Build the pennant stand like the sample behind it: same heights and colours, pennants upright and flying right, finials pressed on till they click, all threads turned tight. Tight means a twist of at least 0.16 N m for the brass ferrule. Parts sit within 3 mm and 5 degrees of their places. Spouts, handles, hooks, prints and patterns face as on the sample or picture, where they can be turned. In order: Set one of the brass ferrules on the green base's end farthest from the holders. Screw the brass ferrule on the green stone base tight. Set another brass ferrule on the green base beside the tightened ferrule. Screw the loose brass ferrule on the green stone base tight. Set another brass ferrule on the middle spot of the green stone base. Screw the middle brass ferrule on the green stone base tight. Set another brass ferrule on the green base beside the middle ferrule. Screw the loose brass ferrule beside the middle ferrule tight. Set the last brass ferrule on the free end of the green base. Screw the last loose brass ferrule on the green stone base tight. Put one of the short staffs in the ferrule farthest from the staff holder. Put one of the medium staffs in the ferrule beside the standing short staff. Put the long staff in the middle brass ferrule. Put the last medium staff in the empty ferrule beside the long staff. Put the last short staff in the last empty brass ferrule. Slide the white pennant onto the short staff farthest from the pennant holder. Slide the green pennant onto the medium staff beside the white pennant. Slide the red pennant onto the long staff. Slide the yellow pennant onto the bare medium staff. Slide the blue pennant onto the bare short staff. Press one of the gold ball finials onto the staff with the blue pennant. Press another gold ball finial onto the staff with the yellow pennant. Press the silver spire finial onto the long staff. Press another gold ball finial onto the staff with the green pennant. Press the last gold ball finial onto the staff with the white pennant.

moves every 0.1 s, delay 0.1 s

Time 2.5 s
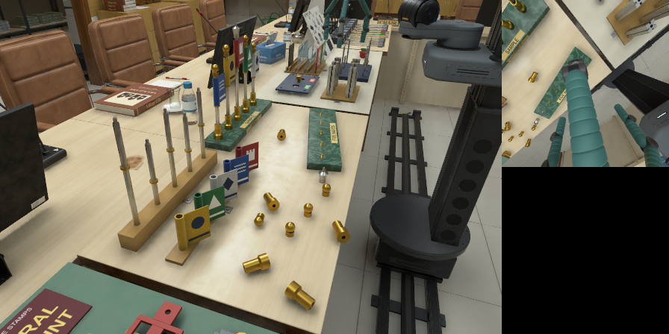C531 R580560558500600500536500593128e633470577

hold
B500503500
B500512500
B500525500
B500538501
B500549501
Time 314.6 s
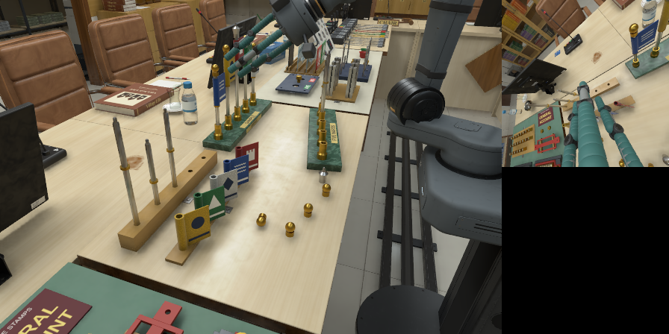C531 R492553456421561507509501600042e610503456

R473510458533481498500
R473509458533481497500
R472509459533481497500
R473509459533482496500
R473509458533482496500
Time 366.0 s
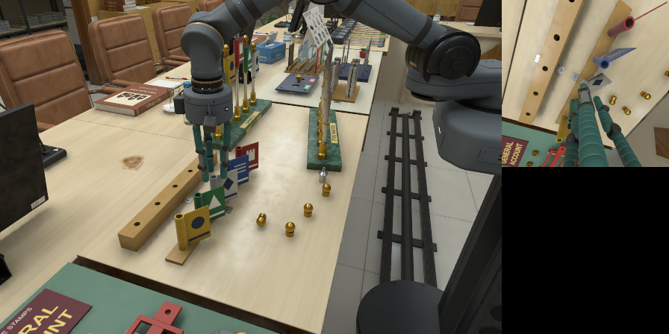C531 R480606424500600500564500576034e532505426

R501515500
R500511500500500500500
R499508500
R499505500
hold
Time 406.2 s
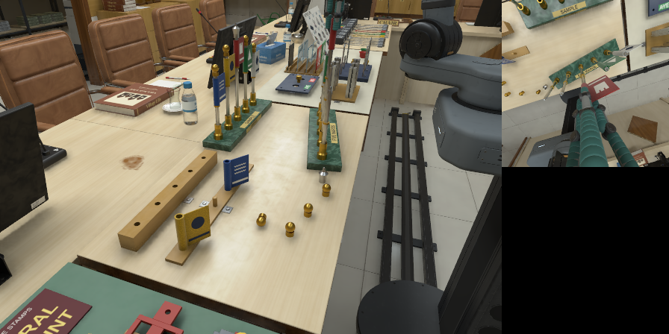C531 R562540518500600500492500600017e598469472

R499524500500499501500
R499528500
R499529499
R499525499
R500520499
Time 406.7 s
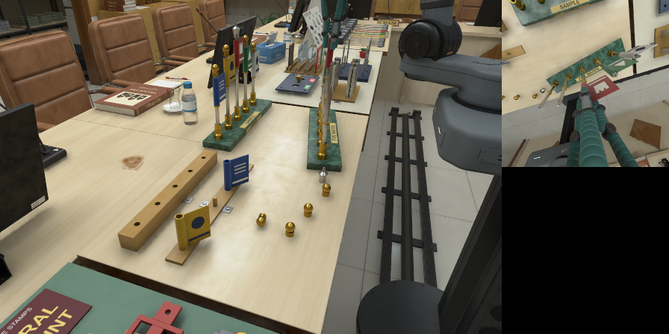C531 R561555518500600499491501600017e597469473

R500514500
R500509500
R500505500
R500503500
hold
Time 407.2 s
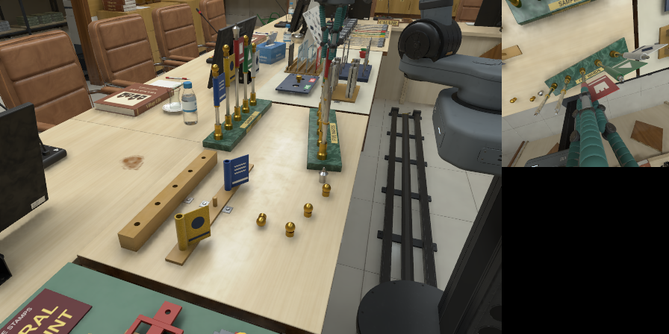C531 R561560518500600500491500600017e596469473

hold
hold
R500500500500500500512
hold
hold
hold
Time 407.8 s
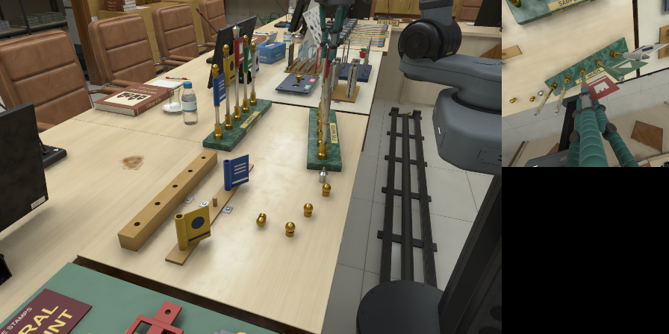C531 R561560518500600500491500600025e596469473

hold
hold
hold
hold
hold
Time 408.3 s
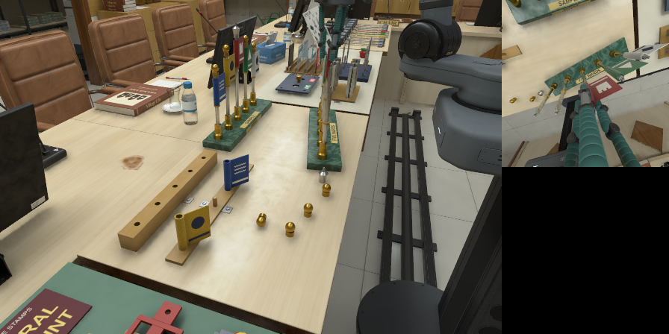C531 R561560518499600500491500600029e596469473

hold
hold
R500493500
R500485501
R500475501
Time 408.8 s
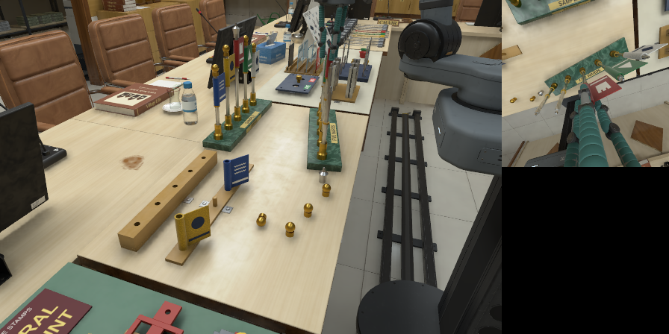C531 R561559518500600500491500600029e596469473

R501470500
R500473500
R500480500
R500489500
R500496500
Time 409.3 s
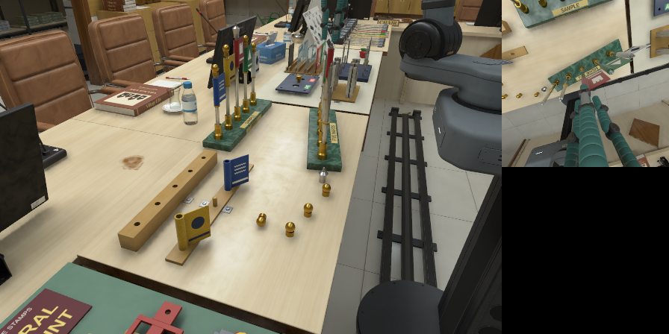C531 R561546518499600500491500600029e598469472

hold
R500500500
hold
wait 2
R500495500e498495500
R500487500e498487500
